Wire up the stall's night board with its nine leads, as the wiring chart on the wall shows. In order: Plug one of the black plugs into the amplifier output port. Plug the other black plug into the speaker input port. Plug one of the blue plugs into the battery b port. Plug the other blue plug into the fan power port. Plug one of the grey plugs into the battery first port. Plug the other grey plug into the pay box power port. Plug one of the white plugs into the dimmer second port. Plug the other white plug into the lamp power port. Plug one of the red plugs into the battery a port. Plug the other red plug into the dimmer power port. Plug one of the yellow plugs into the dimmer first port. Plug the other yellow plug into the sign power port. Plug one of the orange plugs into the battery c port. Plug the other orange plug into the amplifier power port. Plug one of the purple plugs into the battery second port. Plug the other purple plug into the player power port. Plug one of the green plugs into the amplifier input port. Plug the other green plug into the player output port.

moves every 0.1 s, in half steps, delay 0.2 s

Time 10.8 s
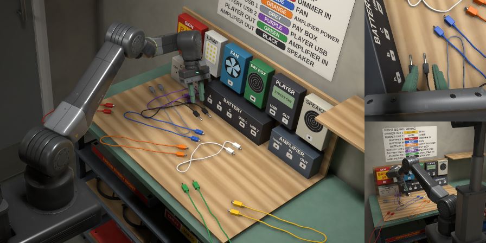C539 R541824677519591464412500453028e474735634

hold
R499496496
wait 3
R499508496500498500500
R499522496
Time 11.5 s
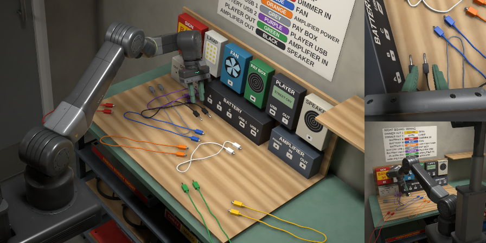C539 R541823676519591464412500453028e474735633

R500536498500496500500
R500544498
R499546496
R500540498502498500500
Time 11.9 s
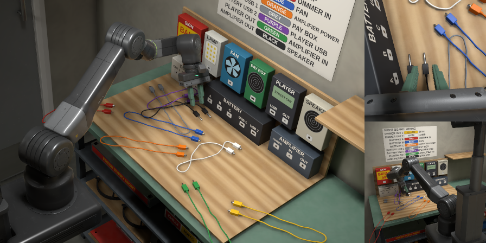C539 R541828676520591464413500451028e474736634

R500528498
R500518498
hold
R499500496
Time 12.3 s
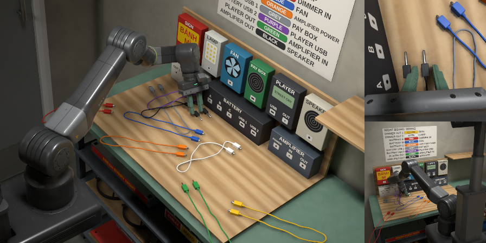C539 R541837676521591465414500450028e475741636

hold
R500498498
R500498500500500500472
R500498498
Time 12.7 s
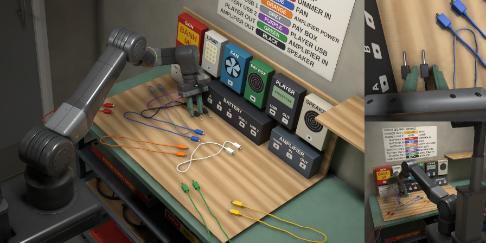C539 R541838676521591465414500450028e475741636

hold
hold
hold
hold
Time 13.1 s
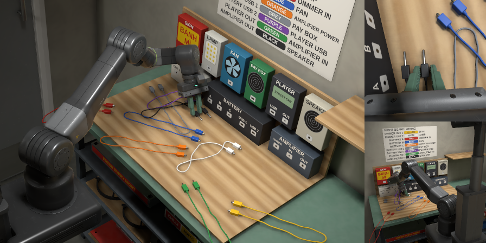C539 R541838676521591465414500450016e475741636

R500494498
R501478496
R502456489500496502500
R502430471502486502500
R503410452505476503500
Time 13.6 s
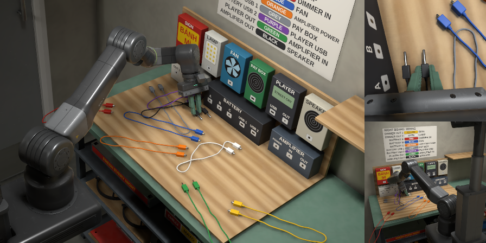C539 R542837676521591465414500450015e475740636

R506406435507468505500
R509412422508464506500
R509420414506460509500
R508426410506456509500
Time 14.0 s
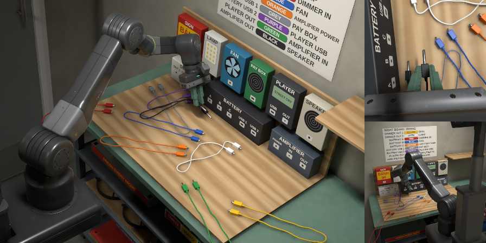C539 R543819667524593472423500436015e472721625

R509432406506454509500
R510438401504456507500
R513448396502456508500
R517458394502458508500
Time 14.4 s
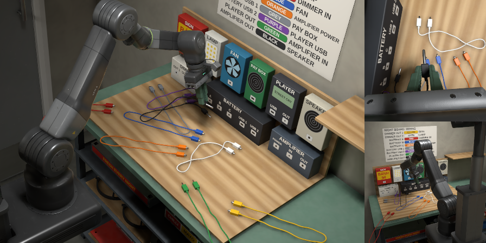C539 R545803647525596485449500414015e468700605

R520466391501460506500
R520472389501460504500
R521478386499462504500
R523482386498464502500
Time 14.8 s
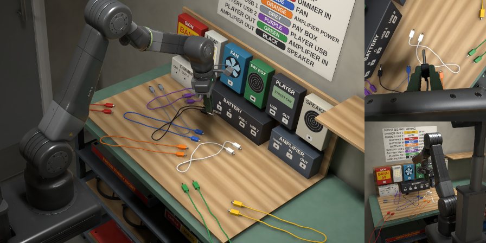C539 R549793624523597495479500402015e465690587

R525490386498466502500
R525494386498466502500
R526498388498468500500
R528500387500470500500
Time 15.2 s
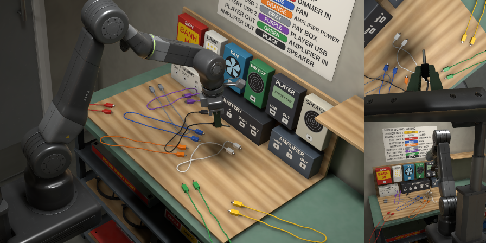C539 R554790598521598502507500400015e465686573

R530504387500470498500
R534508388498468498500
R542512394500468498500
R552520402502466498500
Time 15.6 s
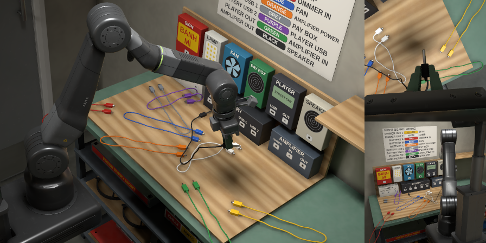C539 R561790573520598507531501405015e469685563

R566534421501466494500
R579546449502470491500
R583554495504478491500
R583556539506486490500
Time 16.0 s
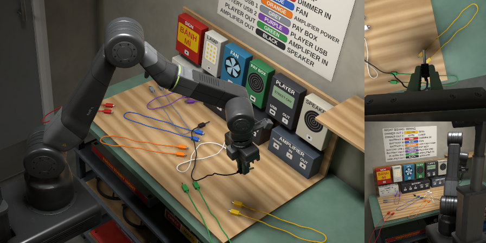C539 R573795552519597513554501416015e482691555

R576554571506492490500
R569552585506498490500
R566550590508500490500
R566550590506500490500
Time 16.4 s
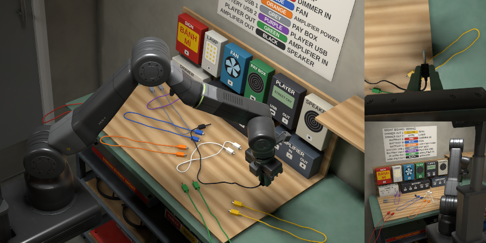C539 R591808557523595520564500423015e498704556

R567550587506500492500
R565548586506500492500
R560542575
R551534562503500495500
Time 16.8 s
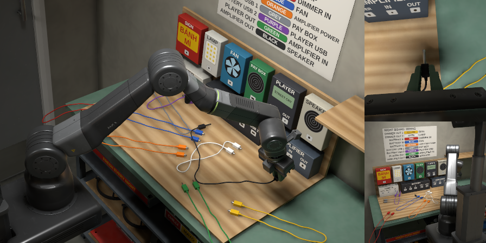C539 R607820576528593524565500424015e509718564

R537524545
R521514530
R509504514
hold
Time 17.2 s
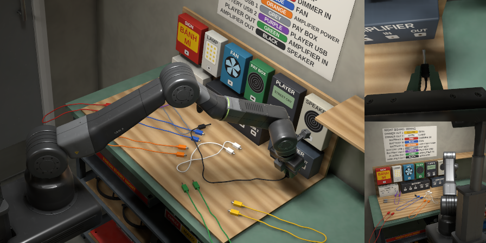C539 R619828589531592526565500424015e517732571

hold
hold
hold
R497498503
R495498503
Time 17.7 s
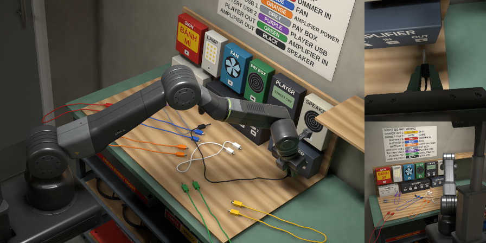C539 R620829590531591526565500424015e518734572

hold
hold
hold
R504498509502500498500
R512500518
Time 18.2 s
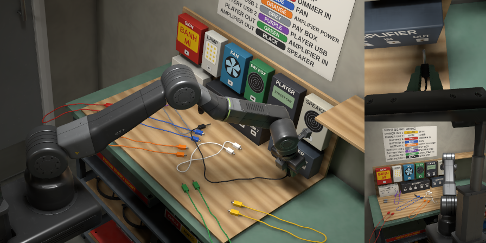C539 R620829591531591526565500424015e518734572

R512500518
R511498514
R511496512
R513496513
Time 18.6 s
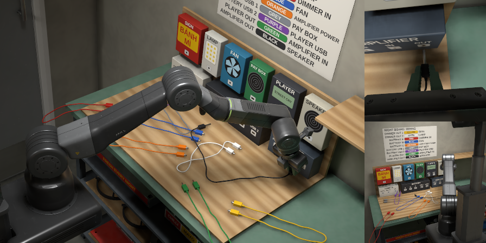C539 R622830593532591527565500424015e519736573

R516498515
R517496519
R517496519
R519498518502500498500
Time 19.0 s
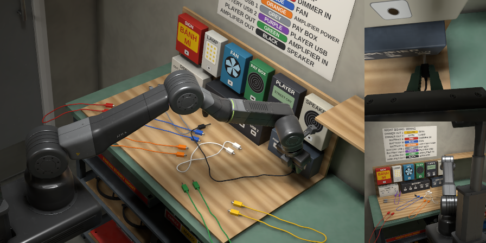C539 R626830596531591526564500423015e521741575

R519498518
R519498518
R511498514
hold
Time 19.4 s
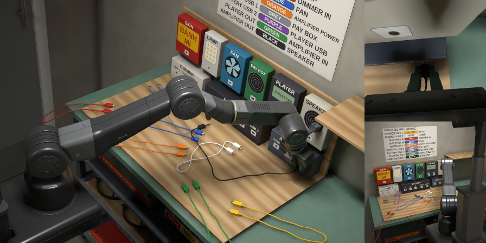C539 R629830599531591526564500423015e522746577

R501498506
R496498501
hold
hold
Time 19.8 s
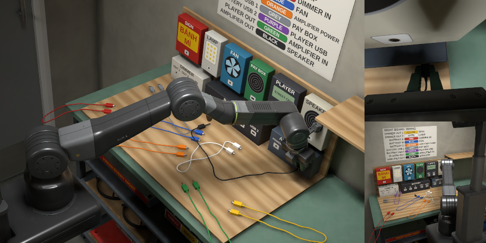C539 R629830599531591526564500423015e523747577

R496496501500500500500
hold
hold
hold
